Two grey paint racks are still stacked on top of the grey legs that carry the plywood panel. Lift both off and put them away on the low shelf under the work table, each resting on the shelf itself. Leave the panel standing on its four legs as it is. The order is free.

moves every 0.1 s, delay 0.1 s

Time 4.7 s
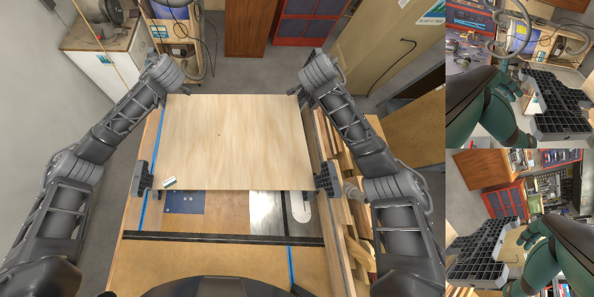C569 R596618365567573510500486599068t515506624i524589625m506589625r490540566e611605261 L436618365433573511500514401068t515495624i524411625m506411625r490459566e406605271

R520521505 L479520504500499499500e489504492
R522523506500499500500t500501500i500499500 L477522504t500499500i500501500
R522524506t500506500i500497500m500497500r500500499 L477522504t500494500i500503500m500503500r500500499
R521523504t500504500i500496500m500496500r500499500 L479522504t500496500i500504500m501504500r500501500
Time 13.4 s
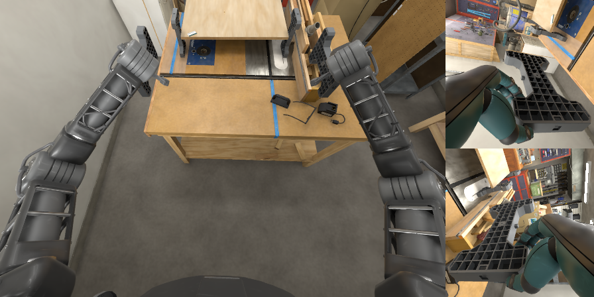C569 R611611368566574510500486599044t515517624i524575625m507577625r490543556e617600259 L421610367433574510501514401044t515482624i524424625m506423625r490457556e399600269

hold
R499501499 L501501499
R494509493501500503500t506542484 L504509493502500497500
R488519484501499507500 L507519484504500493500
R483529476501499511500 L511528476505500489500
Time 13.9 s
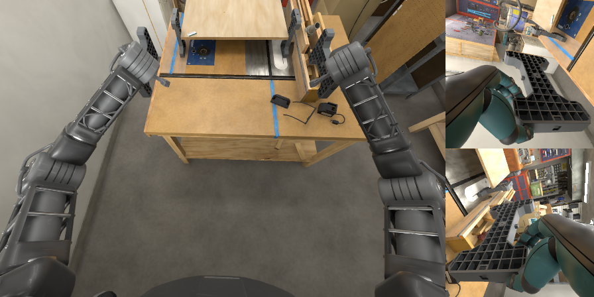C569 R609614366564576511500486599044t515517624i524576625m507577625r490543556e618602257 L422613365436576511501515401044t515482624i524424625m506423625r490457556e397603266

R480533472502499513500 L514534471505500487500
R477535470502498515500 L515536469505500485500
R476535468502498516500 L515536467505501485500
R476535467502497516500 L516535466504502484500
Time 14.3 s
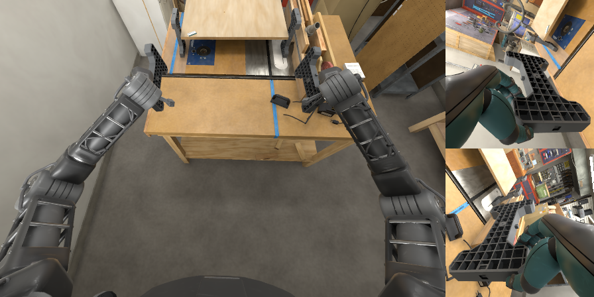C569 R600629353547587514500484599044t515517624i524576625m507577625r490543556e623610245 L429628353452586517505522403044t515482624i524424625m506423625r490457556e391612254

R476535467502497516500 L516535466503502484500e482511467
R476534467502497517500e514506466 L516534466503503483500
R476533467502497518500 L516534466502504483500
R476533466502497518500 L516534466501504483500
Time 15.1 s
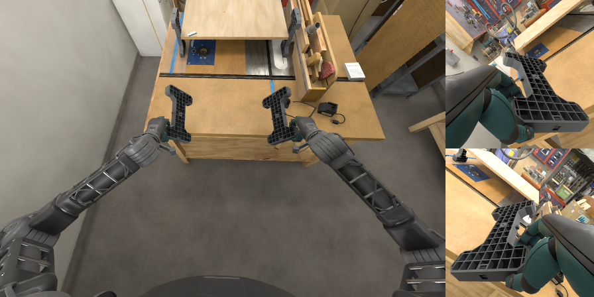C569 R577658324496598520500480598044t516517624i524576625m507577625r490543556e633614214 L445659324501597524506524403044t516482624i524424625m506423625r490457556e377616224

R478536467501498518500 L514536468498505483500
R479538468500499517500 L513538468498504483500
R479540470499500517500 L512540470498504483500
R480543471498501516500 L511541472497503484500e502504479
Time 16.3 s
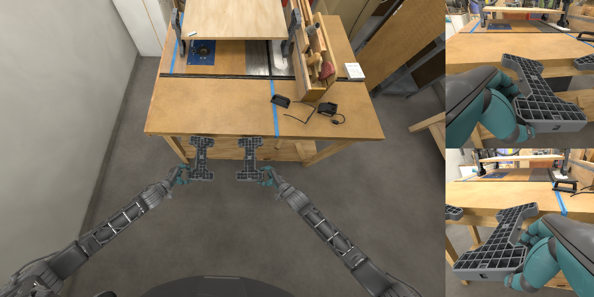C569 R552711289441580512516497599044t518517624i523576625m506576625r490543556e616631190 L460711291559580509509504401044t517483624i523424625m506424625r490457556e386628201

R499504499
hold
Lt500458485m501520494
hold
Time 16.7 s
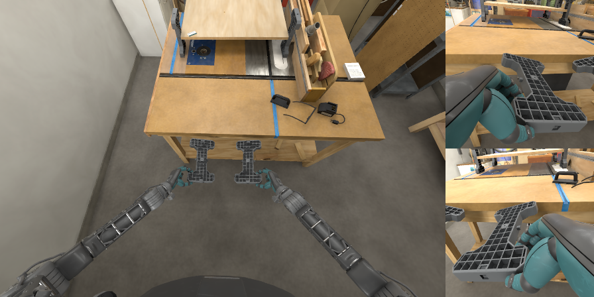C569 R551713287440579512516498599044t516517624i523576625m506576625r490543556e616631190 L460713290560579508510503401044t517483624i523424625m506424625r490457556e386628201

hold
hold
R501499501 L500499501
hold
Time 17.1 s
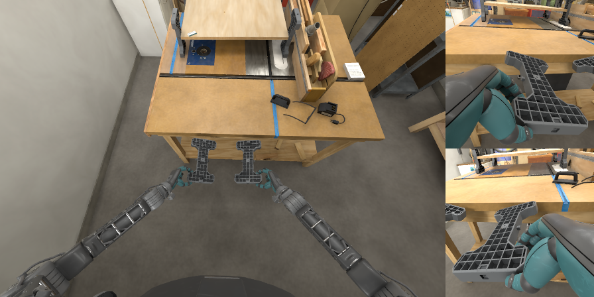C569 R551713288440579512516497599044t516517624i523576625m506576625r490543556e616631190 L460713290560579508510503401044t514483624i524425625m507423625r490457556e386628201

R500499501
hold
hold
R500500501t500542485 L500500501
R500502500e501502501 L500503501t504458485e499502502
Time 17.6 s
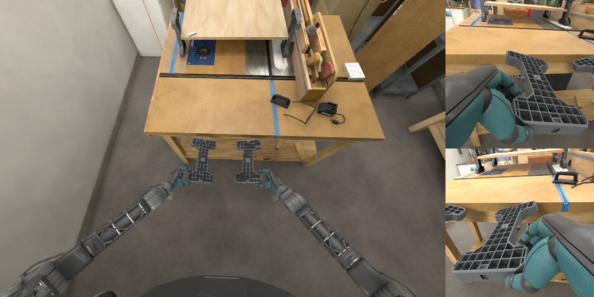C569 R551713288440579512516497599044t516517624i523576625m506576625r490543556e616631191 L460713290560579508510503401044t514483624i524425625m507423625r490457556e386628201

R500506500e502506501 L500506501e499506501
R500509500e501510500 L500509500e499510499
R500512501e500513499 L500512500e500513498
R500515500e500516499 L500515500e500516498
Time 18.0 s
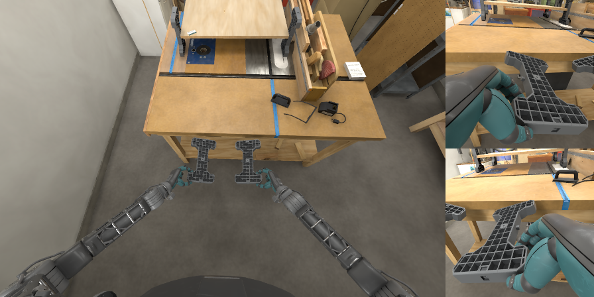C569 R551713288440579512516497599044t514517624i523576625m506577625r490543556e616632191 L460713290560579508510503401044t514483624i524424625m507423625r490457556e386629202

R500518501e500519499 L500518501e501520498
R500521500e499521499 L500521500e501522498
R500524500e498522500 L500524500e502523499
R500525500e498523500 L500525500e503524499
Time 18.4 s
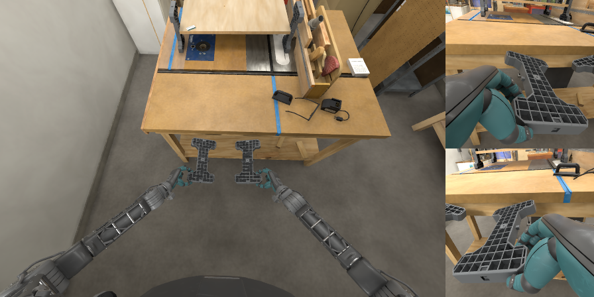C569 R551713288440579512516497599044t514517624i523576625m506577625r490543556e616632191 L460713290560579508510503401044t514483624i524424625m507423625r490457556e386629202

R501523501e498523500 L500523501e502523499
R501520501e499521499 L500521501e501522498
R500519500e500520499 L500519500t505458485m498521494e500521498
R500521500e500521500 L500521500e501522498
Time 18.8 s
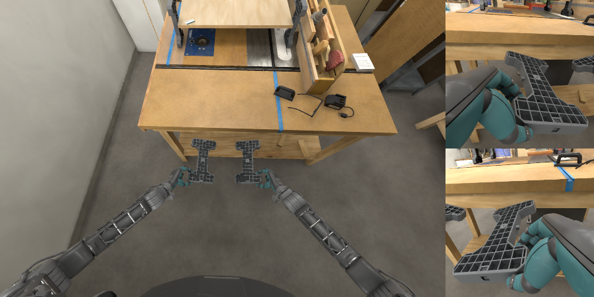C569 R551714288440579512516497599044t514517624i523576625m506577625r490543556e616633191 L460714290560579508510503401044t515483624i524424625m507423625r490457556e387630202

R500522500e499522500 L499521500e501522498
R500520501e499521499 L500520501e500521499
R500520500e500521499 L500519501e500521499
R500521500e500521499 L500521501e501522498
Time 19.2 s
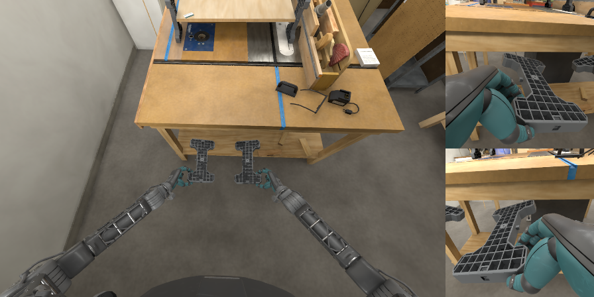C569 R551714288440579512516497599044t514517624i523576625m506577625r490543556e616633191 L460714290560579508510503401044t517483624i523424625m506424625r490457556e387630202

R501520500e500521499 L500520500e501522498
R500519501e500521499 L500519500e500521498
R500520501e499521499 L500520500t501458484m500520494e500521499
R500520500e499521499 L500521500e501521499
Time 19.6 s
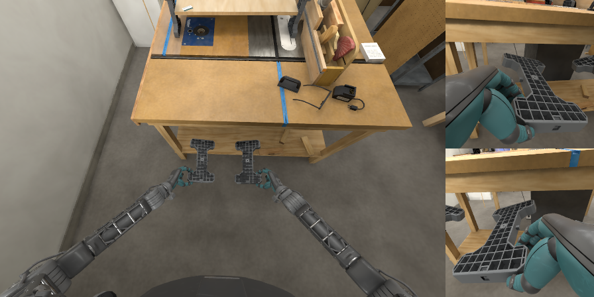C569 R551714288440579512516498599044t514517624i523576625m506577625r490543556e616633191 L460714290560579508510503401044t517483624i523424625m506424625r490457556e387630202

R500520500e500520499 L500520501e501521498
R500520500e500520499 L500519501e501521498
R501519501e500520499 L500519500e500521498
R500519501e500521499 L500519500e500521499
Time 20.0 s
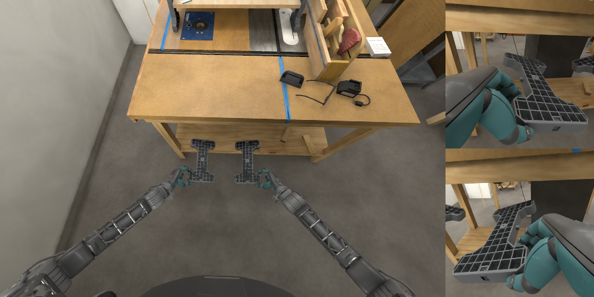C569 R551714288440579512516497599044t514517624i523576625m506577625r490543556e616633191 L460714290560579508510503401044t516483624i523424625m506423625r490457556e387630202

R500521500e500522499 L500521500e501522499
R500521500e500522499 L500521501e501522499
R500521500e499522499 L499522501e501522499
R500520500e500521499 L500520501e501521498
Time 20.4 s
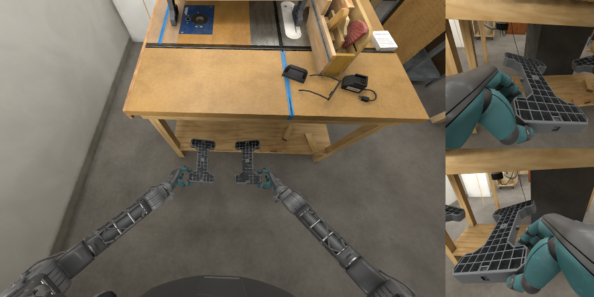C569 R551714288440579512516497599044t514517624i523576625m506577625r490543556e616633191 L460714290560579508510503401044t516483624i523424625m506423625r490457556e387630202

R500520500e500521499 L500519500e501521498
R500520501e500521500 L500520500e501521498
R500519501e500521499 L499520500e500521499
R500520501e500521499 L500520501e500521499
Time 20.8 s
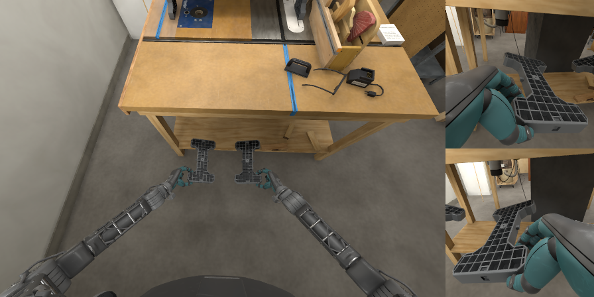C569 R551714288440579512516497599044t514517624i523576625m506577625r490543556e616633191 L460714290560579508510503401044t516483624i523424625m506423625r490457556e387630202

R501521500t503542485e500521499 L500520501e501522499
R501521500e500521499 L500521500e501522498
R500521500e499522499 L500521500e501522498
R500520500e499521499 L500520500e501522498
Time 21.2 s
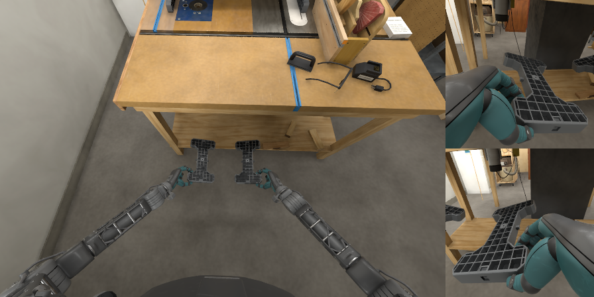C569 R551714288440579512516497599044t514517624i523576625m506577625r490543556e616633191 L460714290560579508510503401044t516483624i523424625m506423625r490457556e387630202

R500520501e499521499 L500520501e501521499
R500520501e500521500 L500520501e501521499
R500521501e500521500 L500521501e501522499
R500520500e500521499 L500520500t501458485e501522498
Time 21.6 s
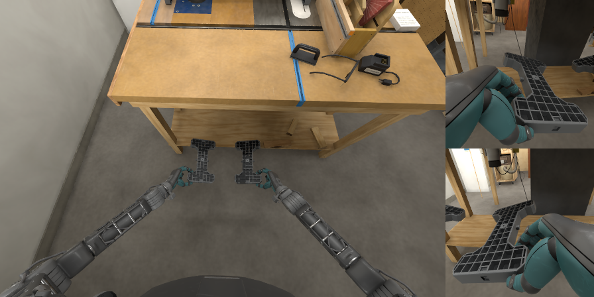C569 R551714288440579512516498599044t514517624i523576625m506577625r490543556e616633191 L460714290560579508510503401044t516483624i523424625m506423625r490457556e387630202

R500520500e500521499 L500520500e501521498
R500520500e500521499 L500520500e501521499
R500518500e500520499 L500519501e500520499
R500515501e501519498 L500515501e498519498
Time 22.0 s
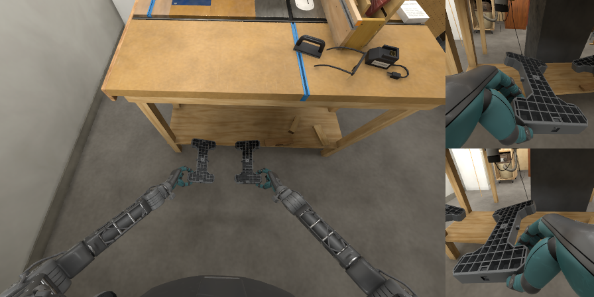C569 R551714288440579512516497599044t514517624i523576625m506577625r490543556e616632191 L460714290560579508510503401044t514483624i523424625m506423625r490457556e387630202

R501512501e502517498 L500512500e498516498
R500509500e501512498 L499509500e499512498
R500506500e499507499 L500505501e501507499
L500502501e502503499
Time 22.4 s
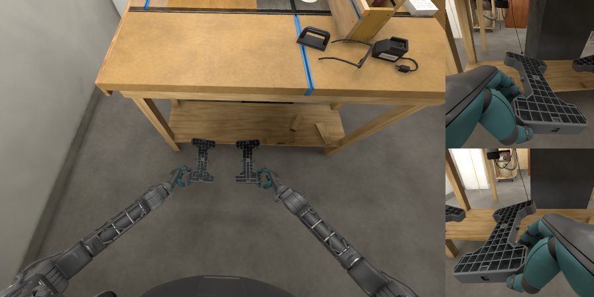C569 R551712288440579512516497599044t514517624i523576625m506577625r490543556e616631191 L460712290560579508510503401044t514483624i523424625m506423625r490457556e386628201

Le502502499
hold
hold
hold
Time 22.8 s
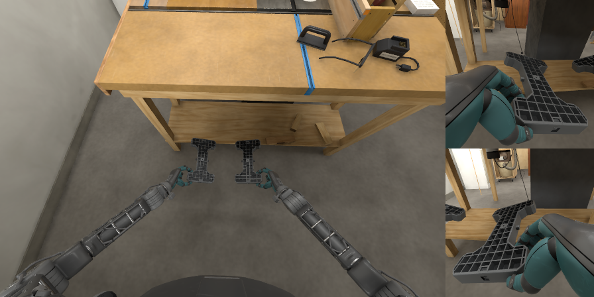C569 R551712288440579512516497599044t514517624i523576625m506577625r490543556e616631191 L460712290560579508510503401044t514483624i523424625m506423625r490457556e386628201

R500501500 L500501500
R500505500e500505500 L500505500e501506499
R500511500e500512500 L500511501e500512499
R500517501e500518499 L500517501e500518499
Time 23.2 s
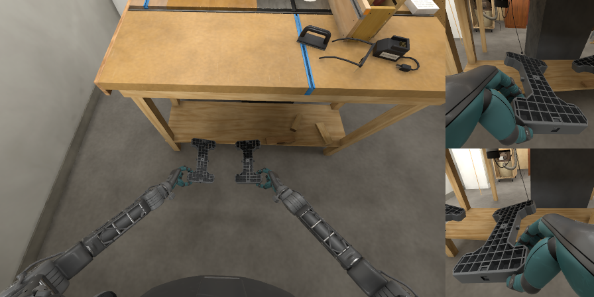C569 R551713288440579512516498599044t514517624i523576625m506577625r490543556e616632191 L460713290560579508510503401044t514483624i523424625m506423625r490457556e386629201

R500522501e499522500 L500522500e502522499
R500526501e497524501 L500527500e504525499
R500524500t504542485i498477494e498523500 L500525501e503524499
R500521500e500521499 L500521501e501522498
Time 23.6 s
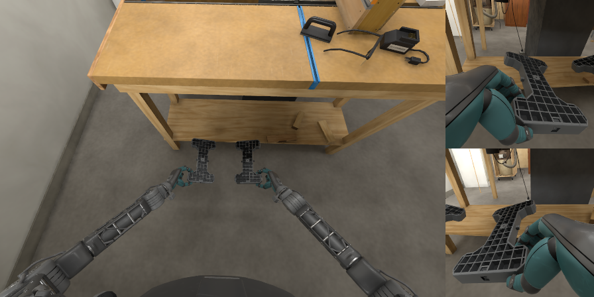C569 R551714288440579512516497599044t514517624i523576625m506577625r490543556e616633191 L460714290560579508510503401044t514483624i523424625m506423625r490457556e387630202

R500520500e500521499 L500519500e500521498
R500520500e500521499 L499520500e500521498
R501520500e500521499 L499521500e501522498
R501521501e500521499 L500521501e501522499
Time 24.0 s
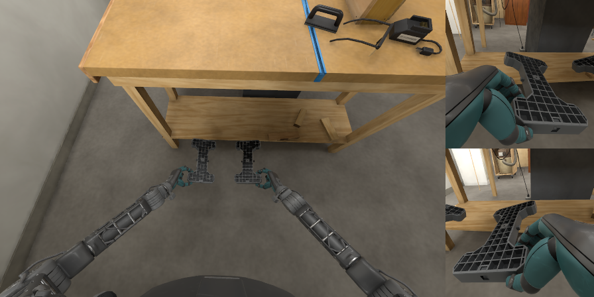C569 R551714288440579512516497599044t515517624i523576625m506577625r490543556e616633191 L460714290560579508510503401044t514483624i523424625m506423625r490457556e387630201

R500522501e499522500 L501521501e501522499
R500521501e499522499 L500520501e501522499
R500520500e500521499 L499520500t504458485e500521498
R500520500e500521499 L500521500e501521498
